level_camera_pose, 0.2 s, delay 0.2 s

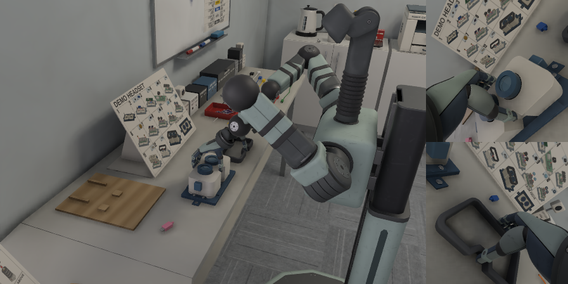R 109 731 1351, 0 100 -1, -94 1 35, 75, tips 13 -4 105, 18 83 106, 3 83 105, -11 83 102. L 5 680 1116, -3 100 -3, 93 2 -37, 73, tips 13 3 104, 17 -83 106, 3 -82 106, -11 -82 102. Base. Camera 752, 1 47 88, 100 -3 0
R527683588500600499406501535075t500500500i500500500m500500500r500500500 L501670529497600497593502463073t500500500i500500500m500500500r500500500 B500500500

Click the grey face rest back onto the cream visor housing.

R527676588500600499406500535059t499529501i499481501m500490500r501494501 L502673529497600497593502463058t502467498i500515502m500510499r501504500
